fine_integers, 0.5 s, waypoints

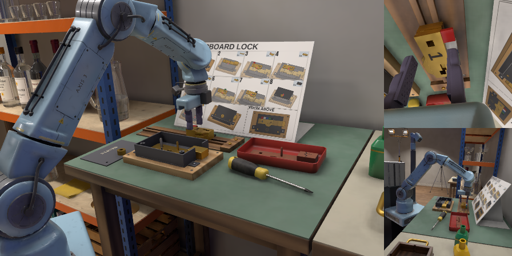R 565 226 55, 0 0 -100, 87 50 0, 41. Base. Camera 124 -684 375, 40 86 -32, 90 -44 -7
56484,22557,5530,15675,27182,-1,4077,0,0,0

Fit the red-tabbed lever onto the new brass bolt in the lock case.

56231,22498,4556,15655,27195,2,4077,4,-1,-2
